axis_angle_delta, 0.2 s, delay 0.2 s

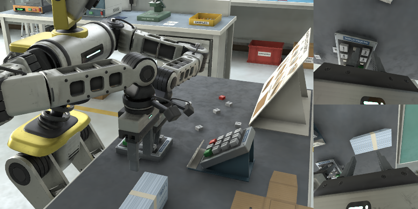R 369 -242 141, 0 0 -100, 0 -100 0, 60. L 305 -25 42, -16 0 -99, 0 -100 0, 35. Base. Camera 670 -878 588, -35 84 -41, 93 38 -1

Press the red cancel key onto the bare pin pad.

right position: 0.0 0.0 0.0
left position: 0.0 0.1 0.5; rotation: 0.82 0.49 0.29 0.2; gripper: 2.5
base: 0.0 0.0 0.0
